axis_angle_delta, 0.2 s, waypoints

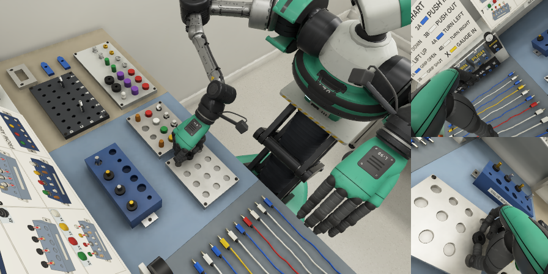R 486 -143 18, 0 0 -100, 100 1 0, 12, tips 17 27 106, 18 64 107, 7 44 74, -10 40 66, -21 39 59. L 475 181 296, 0 0 -100, -100 0 0, 96, tips 15 12 123, 21 -106 124, 4 -106 125, -13 -107 122, -28 -104 102. Base. Camera 814 157 727, -47 -37 -80, -74 66 13

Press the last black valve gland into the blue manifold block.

right position: 0.0 0.0 0.0; gripper: 0.0; thumb: 0.1 0.5 -0.1; index: 0.1 -0.4 -0.2; middle: 0.0 0.0 -0.3; ring: 0.0 0.0 -0.3; little: 0.1 0.0 -0.3
left position: 0.0 0.0 0.0
base: 0.0 0.0 0.0
